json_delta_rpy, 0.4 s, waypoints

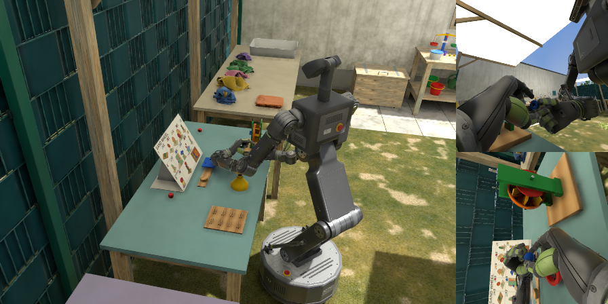R 348 159 120, 44 86 27, 83 -27 -49, 8, tips 15 31 124, 15 62 125, 7 45 63, -10 43 56, -22 42 50. L 354 172 124, -43 -86 -26, -34 42 -84, 21, tips 15 -22 124, 15 -72 126, 6 -44 69, -10 -40 61, -22 -40 54. Base. Camera -1195 1392 1282, 71 -48 -52, -55 -84 2

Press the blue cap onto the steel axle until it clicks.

{"right": {"position": {"x": 0.1, "y": 0.0, "z": 0.0}, "grip": 0.00, "thumb": {"thumb_x": 0.3, "thumb_y": 6.4, "thumb_z": -1.6}, "index": {"index_x": 0.9, "index_y": -6.7, "index_z": -1.8}, "middle": {"middle_x": 0.0, "middle_y": 0.0, "middle_z": -0.1}, "ring": {"ring_x": -0.1, "ring_y": 0.2, "ring_z": -0.1}, "little": {"little_x": 0.4, "little_y": 0.0, "little_z": -0.1}}, "left": {"position": {"x": 2.6, "y": 5.0, "z": 0.9}, "grip": 0.20, "thumb": {"thumb_x": 0.0, "thumb_y": -1.0, "thumb_z": 0.0}, "index": {"index_x": -0.1, "index_y": 1.0, "index_z": 0.0}, "middle": {"middle_x": 0.0, "middle_y": 0.1, "middle_z": 4.9}, "ring": {"ring_x": 0.1, "ring_y": 0.0, "ring_z": 2.6}, "little": {"little_x": 1.2, "little_y": 1.4, "little_z": 4.9}}, "base": {"forward": 0.1, "left": 0.0, "turn_left": 0.0}}
